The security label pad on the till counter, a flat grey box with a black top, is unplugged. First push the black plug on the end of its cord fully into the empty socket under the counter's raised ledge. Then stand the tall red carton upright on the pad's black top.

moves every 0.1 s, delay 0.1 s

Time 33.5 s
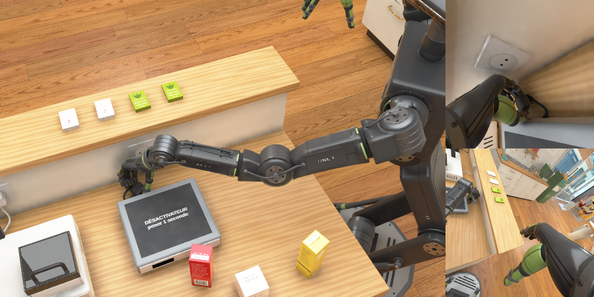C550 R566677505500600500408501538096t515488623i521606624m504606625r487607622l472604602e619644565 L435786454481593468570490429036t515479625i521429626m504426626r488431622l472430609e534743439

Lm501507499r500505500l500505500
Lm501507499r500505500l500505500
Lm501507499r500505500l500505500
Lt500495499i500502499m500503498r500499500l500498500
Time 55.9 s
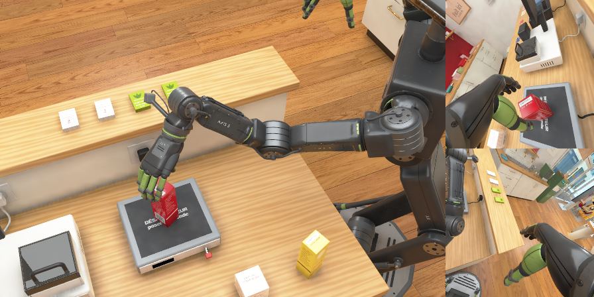C550 R566677505500600500408501538096t515488623i521606624m504606625r487607622l472604602e618644566 L458738425500600501562499578081t515502625i521405625m504405625r488404622l472405607e533737456

L502461501l500500501
L501470501l500499500
L502480501
L502490500
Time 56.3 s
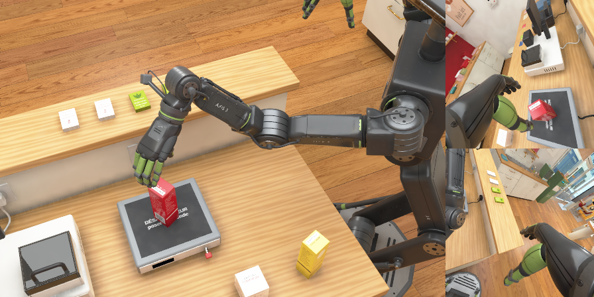C550 R566677505500600500408500538096t515488623i521606624m504606625r487607622l472604602e618644566 L458723425500600501562499578082t515502625i521405625m504405625r488404621l472405607e530725455

hold
hold
hold
hold
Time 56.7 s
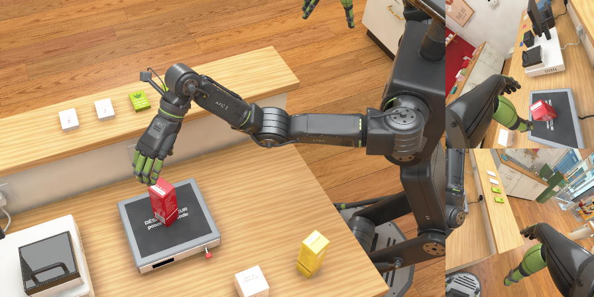C550 R566677505500600500408501538096t515488623i521606624m504606625r487607622l472604602e618644566 L458720424500600500562499578081t515502625i521405625m504405625r488404621l472404606e530723455

hold
hold
hold
hold
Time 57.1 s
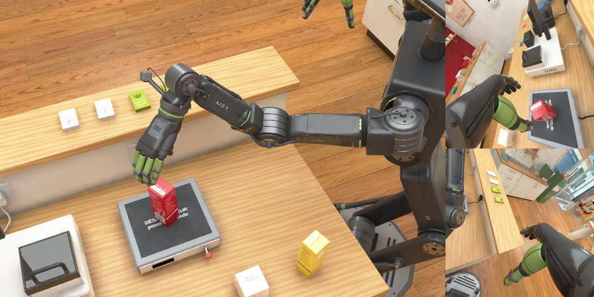C550 R566677505500600500408501538096t515488623i521606624m504606625r487607622l472604602e618644566 L458720424500600500562499578081t515502625i521405625m504405625r488404621l472404606e530723455

done
